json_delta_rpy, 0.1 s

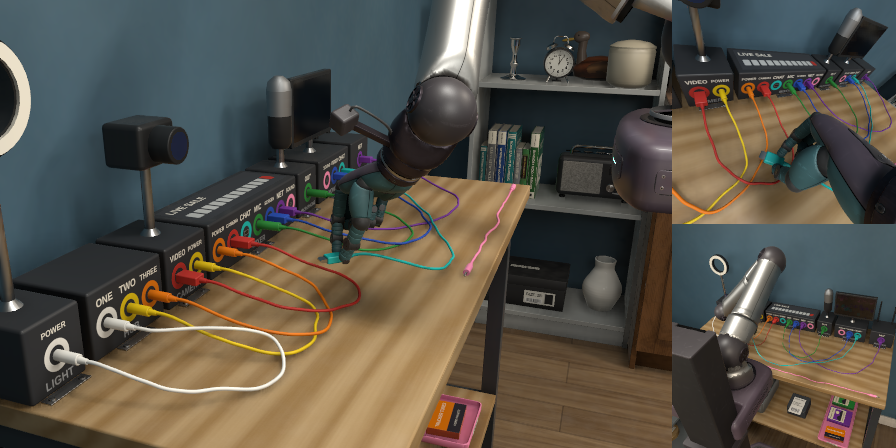R 479 195 874, 22 20 -96, 67 -74 0, 4, tips 15 30 124, 16 55 125, 7 44 66, -10 41 58, -22 41 53. Base. Camera 184 998 1196, 33 -89 -32, -94 -35 0

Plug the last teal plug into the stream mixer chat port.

{"arm": {"position": {"x": 14.8, "y": -14.7, "z": -0.6}, "rotation": {"roll": 0.3, "pitch": 0.1, "yaw": -7.4}, "grip": 0.00}}
